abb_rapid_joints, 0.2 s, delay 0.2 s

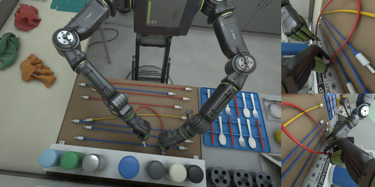R joints 88 33 -107 84 84 -21 -47, 625 -77 88, 63 -3 -78, 3 100 -1, 0, tips 10 54 116, 28 64 128, 6 45 66, -10 40 59, -21 38 54. L joints 78 21 -96 59 114 -31 -85, 657 38 39, 55 -5 -84, 7 100 -1, 0, tips 16 -38 123, 16 -61 126, 7 -45 63, -10 -43 56, -20 -38 54. Torso joints 458. Base. Camera 715 -95 810, -40 1 -92, -5 100 3
T_ROB_R: MoveAbsJ [88.3,33.5,-106.8,83.9,84.2,-21.1,-46.5], vmax, fine, tool0;
T_ROB_R: g_MoveTo 0.0;
T_ROB_R: Set_thumb [9.6,54.4,116.5];
T_ROB_R: Set_index [27.9,64.1,127.7];
T_ROB_R: Set_middle [6.3,44.6,65.7];
T_ROB_R: Set_ring [-9.8,40.1,58.7];
T_ROB_R: Set_little [-21.4,37.9,54.1];
T_ROB_L: MoveAbsJ [77.7,21.0,-96.5,59.0,113.9,-30.9,-84.8], vmax, fine, tool0;
T_ROB_L: g_MoveTo 0.2;
T_ROB_L: Set_thumb [15.5,-37.8,122.9];
T_ROB_L: Set_index [15.7,-60.8,125.7];
T_ROB_L: Set_middle [6.5,-45.2,62.8];
T_ROB_L: Set_ring [-10.0,-43.2,56.2];
T_ROB_L: Set_little [-20.2,-38.1,53.8];
Set_torso [457.7];
Set_base [0.0,0.0,0.0];

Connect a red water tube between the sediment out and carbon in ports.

T_ROB_R: MoveAbsJ [88.2,33.4,-106.7,83.7,84.4,-21.1,-46.7], vmax, fine, tool0;
T_ROB_R: Set_thumb [17.4,64.2,111.3];
T_ROB_R: Set_index [24.0,53.1,125.0];
T_ROB_R: Set_middle [6.3,44.1,65.8];
T_ROB_R: Set_ring [-9.9,40.2,58.9];
T_ROB_R: Set_little [-21.1,38.0,54.1];
T_ROB_L: MoveAbsJ [75.1,20.4,-91.3,55.2,116.3,-34.2,-95.7], vmax, fine, tool0;
T_ROB_L: g_MoveTo 0.5;
T_ROB_L: Set_thumb [19.2,-63.8,111.1];
T_ROB_L: Set_index [20.3,-35.9,114.9];
T_ROB_L: Set_middle [6.4,-44.8,63.1];
T_ROB_L: Set_ring [-10.2,-43.4,55.7];
T_ROB_L: Set_little [-19.3,-38.1,54.1];
Set_base [0.1,0.1,0.0];
